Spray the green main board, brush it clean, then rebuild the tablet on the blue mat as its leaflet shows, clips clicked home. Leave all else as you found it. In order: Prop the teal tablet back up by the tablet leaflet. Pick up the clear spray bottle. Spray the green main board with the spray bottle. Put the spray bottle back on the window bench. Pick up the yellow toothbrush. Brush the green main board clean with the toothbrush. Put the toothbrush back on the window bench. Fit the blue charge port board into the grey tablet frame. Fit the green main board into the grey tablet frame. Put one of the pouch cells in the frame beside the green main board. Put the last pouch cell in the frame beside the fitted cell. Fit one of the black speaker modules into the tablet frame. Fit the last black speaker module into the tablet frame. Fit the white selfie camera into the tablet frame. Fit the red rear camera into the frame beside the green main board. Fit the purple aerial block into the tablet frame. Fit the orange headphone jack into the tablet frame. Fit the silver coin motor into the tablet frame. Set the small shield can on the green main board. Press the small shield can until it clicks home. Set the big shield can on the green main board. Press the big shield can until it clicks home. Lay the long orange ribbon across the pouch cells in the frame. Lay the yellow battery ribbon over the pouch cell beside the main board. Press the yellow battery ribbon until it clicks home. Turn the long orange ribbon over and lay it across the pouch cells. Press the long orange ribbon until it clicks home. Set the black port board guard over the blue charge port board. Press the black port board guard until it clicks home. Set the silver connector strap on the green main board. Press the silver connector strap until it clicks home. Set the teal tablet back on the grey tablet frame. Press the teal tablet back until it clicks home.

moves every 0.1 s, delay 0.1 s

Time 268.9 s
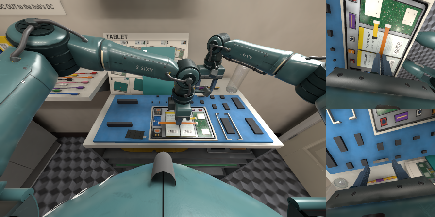C546 R551587364501600500400501499062e596535303 L516592318499600500500500400009e443519310 E500546

L460486502
L453498502500501500500
L462510501
L477515500
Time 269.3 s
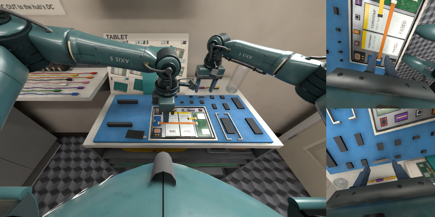C546 R551587364501600500400501499062e596535303 L499587318500600500499500400022e425517306 E500546

L489512500
hold
hold
hold
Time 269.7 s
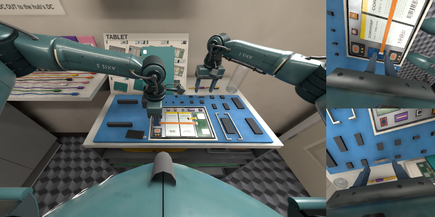C546 R551587364501600500400501499062e596535303 L494591318500600500499500400022e422518306 E500546

L501504500
L501509500500500501500
L500509500
L500507500
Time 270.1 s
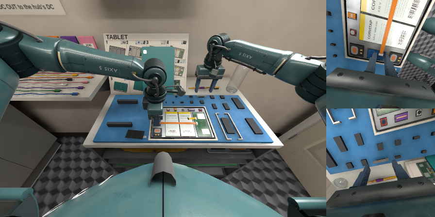C546 R551587364501600500400501499062e596535303 L495593318499600500499500400022e423519307 E500546

hold
hold
L500501500500500500485
hold
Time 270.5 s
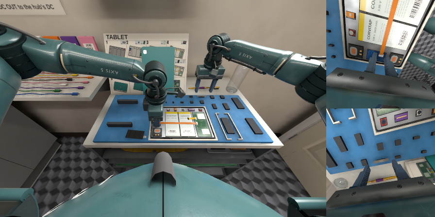C546 R551587364501600500400501499062e596535303 L495594318499600500499500400022e423520307 E500546

hold
hold
hold
L500501499499500500495
hold
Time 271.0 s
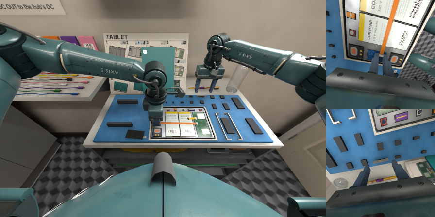C546 R551587364501600500400501499062e596535303 L495594318499600500499500400012e423520307 E500546

hold
L500497500
L500493500
L500486500
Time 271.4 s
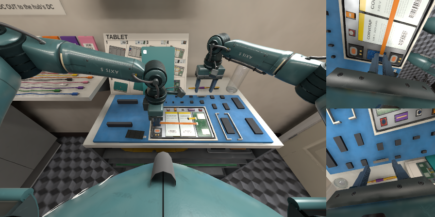C546 R551587364501600500400501499062e596535303 L495593318499600499499499400012e423520307 E500546

L500483500
L500484500501499500500e499489496
L500488500501498500500e499489496
L500493499
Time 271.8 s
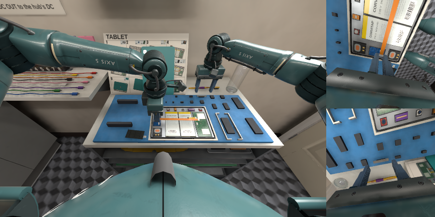C546 R551586364501600500400501499062e596535303 L495586318499600500500500400012e423516306 E500546

L500498499
L500506500
L500511500
L500513500
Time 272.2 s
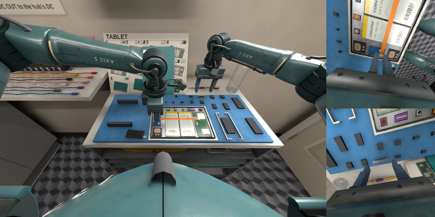C546 R551586364501600500400501499062e596535303 L495588318499600500501500400012e423516306 E500546

L500511500
hold
L500502500
hold
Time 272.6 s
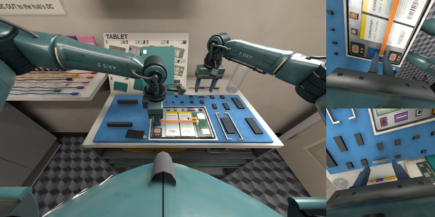C546 R551586364501600500400501499062e596535303 L495590318499600500501500400012e423517306 E500546

hold
L500503500
L501505500
L501506500
L500505500
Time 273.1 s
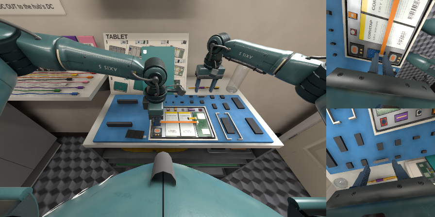C546 R551586364501600500400501499062e596535303 L495592318499600500501500400012e423518306 E500546

L500504500
L500503500
L500502500
hold
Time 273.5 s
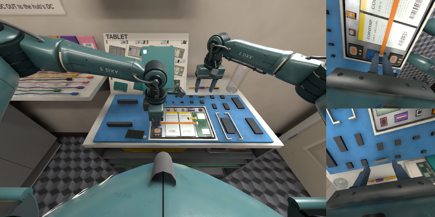C546 R551586364501600500400501499062e596535303 L495593318499600500501500400012e424519307 E500546

hold
L500500500500500500510
L500500500500500500506
hold
hold
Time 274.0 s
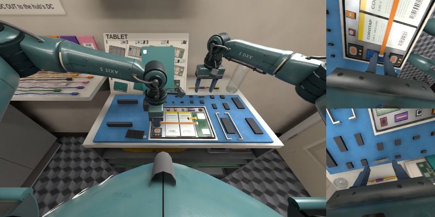C546 R551586364501600500400501499062e596535303 L495594318499600500501500400018e423519307 E500546

hold
L500496500
L503493500
L514494500
L526498500500500500482
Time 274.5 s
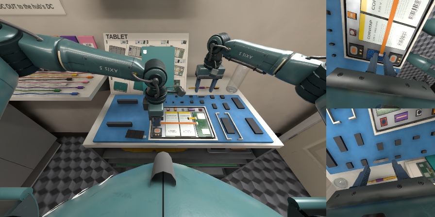C546 R551586364501600500400501499062e596535303 L495592318499600500501500400018e424518307 E500546

L532500500
L533500500
L533499499
L531499499
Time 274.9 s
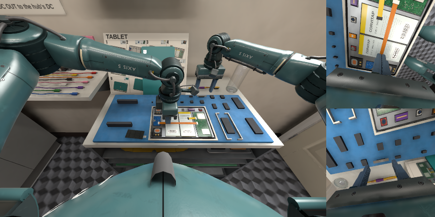C546 R551586364501600500400501499062e596535303 L507591318499600500501500400000e435519309 E500546

L520500500500500499500
hold
L500503500
L500505500
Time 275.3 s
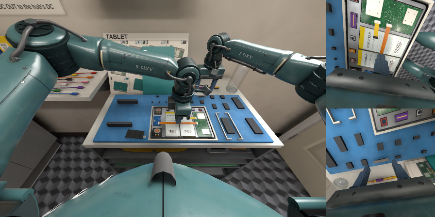C546 R551586364501600500400501499062e596535303 L516591318499600500501500400000e443520310 E500546

L500505500
L500503500
hold
hold
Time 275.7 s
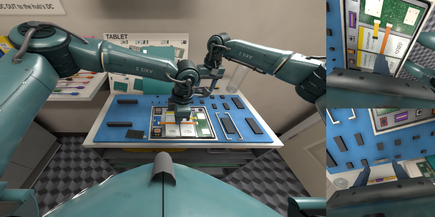C546 R551586364501600500400501499062e596535303 L516593318500600500501500400000e443521310 E500546

hold
L500503500
L500505501
L500507500
L500510500
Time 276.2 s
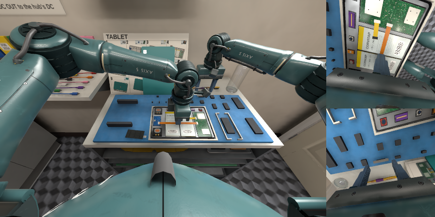C546 R551586364501600500400501499062e596535303 L516594318500600500501500400000e443521310 E500546

L500511500
hold
hold
R500511501499501501500 L499500500
R500520501498501501500 L498490500499498500518
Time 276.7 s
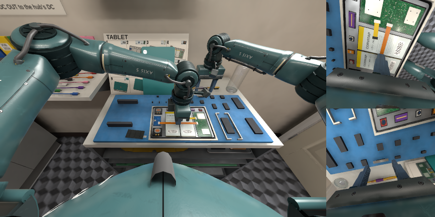C545 R551587364500600500400500499062e596536304 L516594318500600500501500400000e443521310 E500546

R500519500 L490480497499490500500e490485496
R499511499 L480474494500481500540e480478493
R500506500 L469479491500471500533e470478491
R500503500500500500481 L463486489500464500540
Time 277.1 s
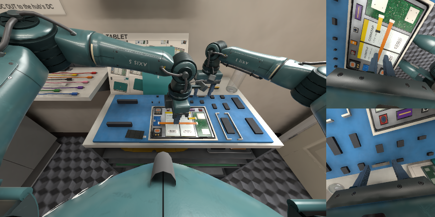C546 R551593364500600498400500500062e596538303 L512587317499600500515500401020e439516309 E500546

R500501500 L459491488500460500537
L459494487500459500540
L459498487499459500532
L460500488499460500500
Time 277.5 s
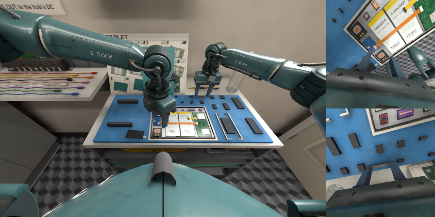C546 R551594364500600498400500500051e596539303 L495582312500600500566500425056e423509303 E500546

R500500500500500500491 L460503488499461501500e466492480
L462507489499463501500e469494480
L471511491500471501500
L481512495500482500500
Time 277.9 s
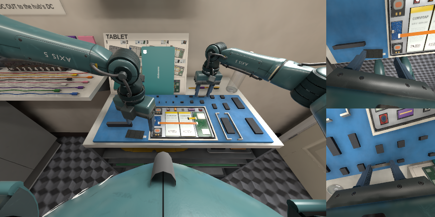C546 R551594364500600498400500500050e596539303 L478583306500600499596500472079e407506295 E500546

L491509497500491500500
hold
hold
hold
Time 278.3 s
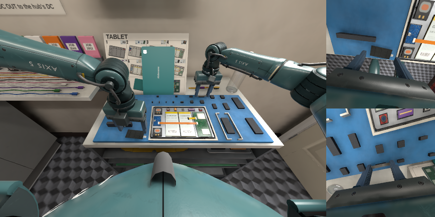C546 R551594364500600498400500500050e596539303 L473587305500600499599500490079e403507292 E500546

hold
L504493502500507500491
L508487505500515500469
L513487509500527500500
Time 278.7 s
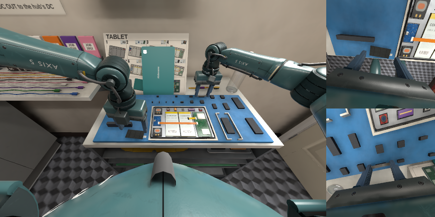C546 R551594364500600498400500500050e596539303 L475584306500600499598500479070e404506293 E500546

L518492511500536500460
L521496512500541500500
L521499513500542500467e519505513
L521502513500542500500
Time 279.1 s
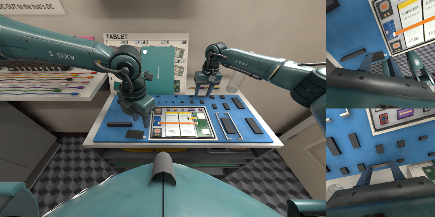C546 R551594364500600498400500500050e596539303 L482582310500600499576500435039e409508297 E500546

L521504513501542500500
L522508513501542500500
L521512512500540500500
L515516510500531500500
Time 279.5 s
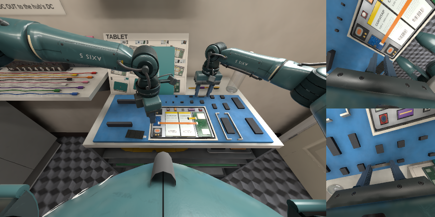C546 R551594364500600498400500500050e596539303 L491584316499600499525500403019e418512303 E500546

L510517506500520500500
L504512503501510500500
hold
L500500500500500499500
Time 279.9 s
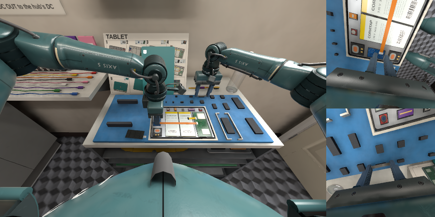C546 R551594364500600498400500500050e596539303 L495590318499600500499500400019e423518306 E500546

hold
L500500500
L500504500
L501509500500499500500
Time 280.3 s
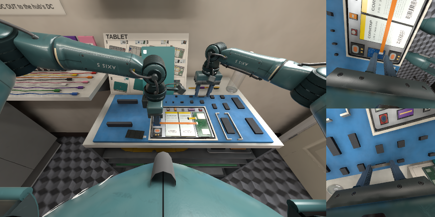C546 R551594364500600498400500500050e596539303 L495591318500600500499500400019e422518306 E500546

L501510500
L500508500
hold
hold
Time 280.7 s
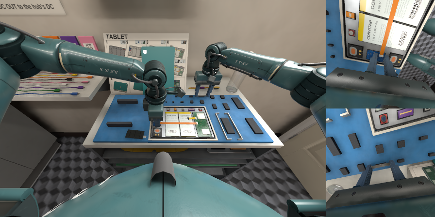C546 R551594364500600498400500500050e596539303 L495594318500600499500499400019e423520307 E500546

L500500500
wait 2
L500500500500500500497
L500500500500500500496
hold
L500500500500500500497
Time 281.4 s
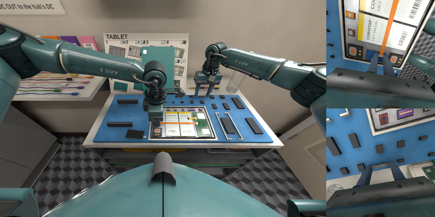C546 R551594364500600498400500500050e596539303 L495594318500600499500499400015e423520307 E500546

hold
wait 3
L500499500
L500498500
hold
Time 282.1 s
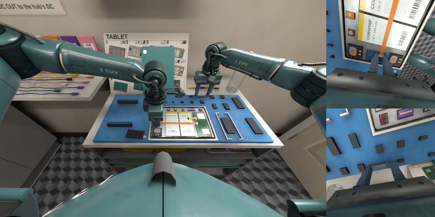C546 R551594364500600498400500500050e596539303 L495594318500600499500499400013e423520307 E500546

hold
hold
R500500500500500500510 L500500500500500500494
R500500500500500500506
hold
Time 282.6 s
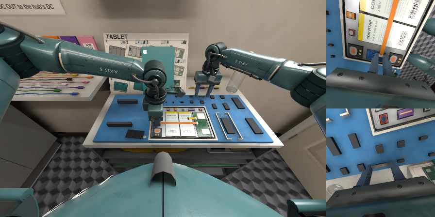C546 R551594364500600498400500500053e596539303 L495593318500600499500499400013e423519307 E500546

hold
R500494500 L500497500
R500484501 L500490500
R500476498502498500500 L499482500498499499500
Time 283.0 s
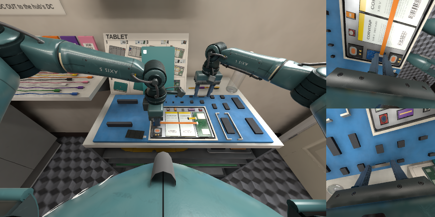C546 R551592364500600498400500500056e596537303 L495592318500600499500499400012e423519306 E500546

R501475493504495501500 L498476499494497498500e494490495
R499475490508490502500 L496471498487493497500
R494474489512483504500e522490485 L493467496479488495500
R488475490515479505495e523492483 L491467495474485493500
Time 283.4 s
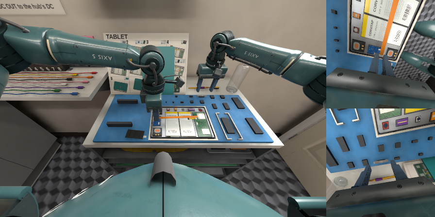C546 R551581361497600507401498489056e603533299 L494581317504599486507486401012e419516305 E500546

R486477492516477505500e520495484 L491469495473484492500
R485481493516477505495 L492472496473484492500
R484481493516477505500 L491473497472484493500
R483482493516477505497 L492474497472484493500
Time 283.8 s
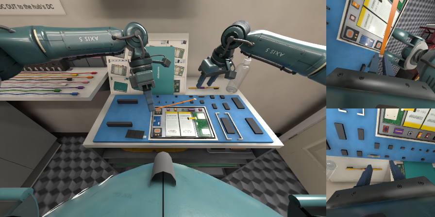C546 R546573358486596525409497460049e609532294 L490570316520588456524452415012e414520303 E500546

R482484493517477505500 L492474497472484493500
R481485494517477505497 L493474498472484492500
R481484494516477505500 L493475499473484492500
R480485494516477505500 L493475501473484493500
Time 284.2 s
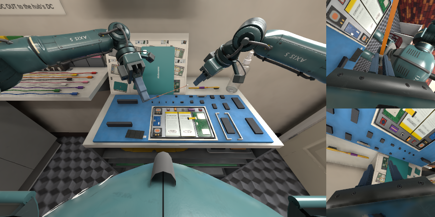C546 R537565355465584541430506429043e616534287 L487557314544557431534418454012e406528301 E500546

R480485493516477505500 L493475501473484493500e481513490
R480486493516477505495 L493475502472484492500e479511487
R480486493516477505500 L493476503472484492500
R478487492517477505497 L493475504472484492500
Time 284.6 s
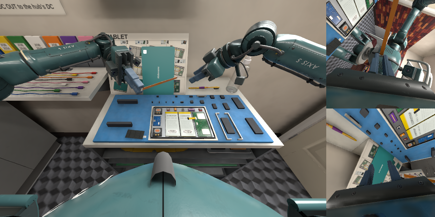C546 R530559352447573545453519414038e619537285 L484547315563526427531405492012e400532298 E500546

R477486492517477506500 L493475505473484492500
R477488492516477505496e499508501 L492476505473484492500
R477488493517477505500e496509504 L493477506472484492500
R475489492517477505500e495512506 L493477506472484492500
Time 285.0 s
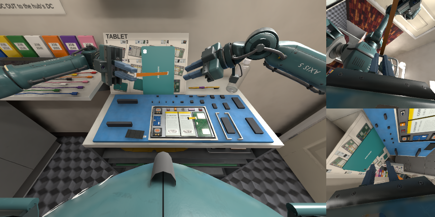C546 R520553349428557539481538410031e619541284 L481537317580491441517408537012e390538290 E500546

R474491492517476505500 L494477507473484493500
R473494494515479504500 L497480506476485494500
R474498497511485503500 L501484504482489495500
R480501499507491502500 L502490502489494497500
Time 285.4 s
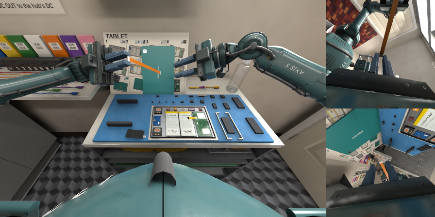C546 R508549346413542524508560420031e613547290 L479526320589463473493432573012e380541278 E500546

R491501500503496501500 L501495501
L501499500499499500500
R500500499
hold
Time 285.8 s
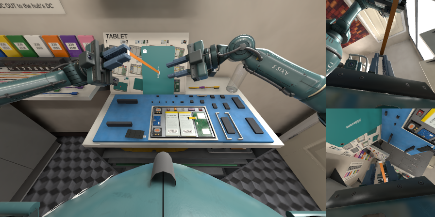C546 R504549346411540520511564424031e612549291 L480524320589460479489437577012e379541277 E500546

R496502501
R489504503
R484505503
R484506503
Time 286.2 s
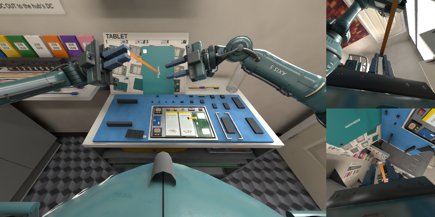C546 R502550346411540520511563423031e610549292 L480524320589460480489437577012e379541277 E500546

R488505503
R492504502
R495502501
hold
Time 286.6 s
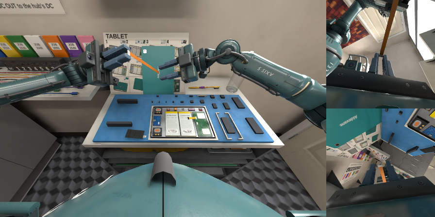C546 R496552347411540520511563424031e607549295 L480524320589460480489437577012e379541277 E500546

hold
hold
R500499500
R499499501500500500477
hold
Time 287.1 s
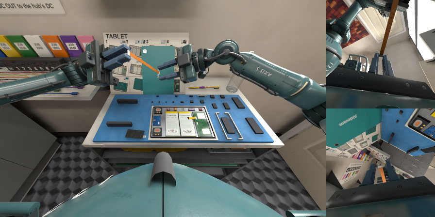C546 R496552347411540520511563424031e607549296 L480524320589460480489437577012e379541277 E500546

hold
hold
hold
hold
R500500500500500500495
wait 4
L500500500500500500512
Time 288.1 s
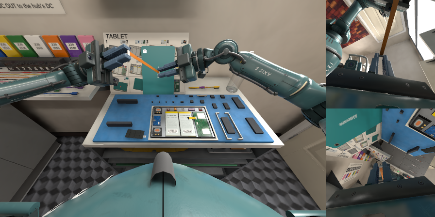C546 R496552347411540520511563424012e606549296 L480524320589460480489437577012e379541277 E500546

hold
hold
hold
L496501501
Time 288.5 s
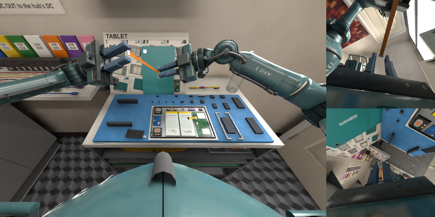C546 R496552347411540520511563424012e606549296 L480524320589460480489437577024e379541277 E500546

L491503502
L484507503500500499506
L479510505e496498494
R505500498499500499500 L479513504502501502510e496498493
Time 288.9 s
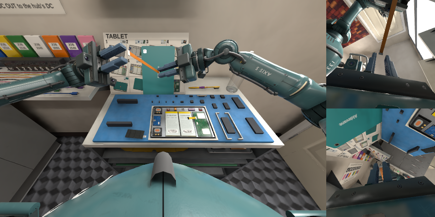C546 R496552347411540520511563424012e606549296 L475526321589459480489437577024e378541275 E500546

R513500495498502496500 L483514501505502507500
R519502491496504493500 L489518497508503513518
R522506488494505489500 L495521493512505518500
R523510487492506486500 L500523491514506522515
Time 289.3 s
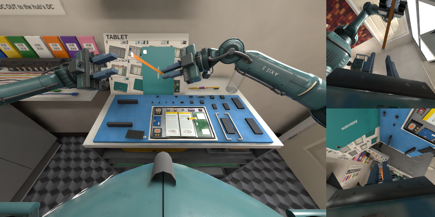C546 R500553345414546522512561421012e610547293 L469533321592469475497432573034e377541273 E500546

R522512487492506485500 L502524490515506524500
R520513487492507486500 L503524489515506524507
R519513487492507486500 L504524489515506524500
R519513487492507485500 L504524490515506524506e504482504
